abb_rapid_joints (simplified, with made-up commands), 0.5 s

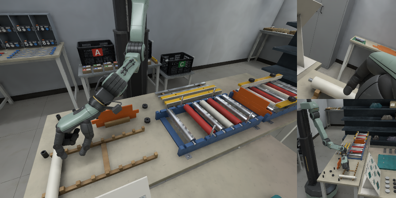R joints 36 25 70 -42 -54 76, 605 -501 81, 31 -29 -91, -8 -96 27, 18, tips 19 30 148, 20 82 150, 8 52 89, -13 49 79. Torso joints 720. Base. Camera 937 -402 487, -71 38 -59, 46 89 2
MoveAbsJ [35.5,24.6,69.7,-41.7,-54.0,75.9], v10, fine, tool0;
g_MoveTo 17.8;
Set_thumb [19.1,30.4,148.3];
Set_index [20.2,82.5,150.0];
Set_middle [8.1,52.3,89.3];
Set_ring [-13.2,48.6,79.5];
Set_torso [719.8];
Set_base [0.0,0.0,0.0];

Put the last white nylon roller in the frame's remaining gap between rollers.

MoveAbsJ [40.6,30.7,56.0,-45.4,-43.8,79.4], v150, fine, tool0;
g_MoveTo 17.6;
Set_thumb [19.2,30.4,148.3];
Set_index [20.2,82.7,150.0];
Set_middle [8.0,52.4,89.7];
Set_ring [-13.2,48.8,79.5];
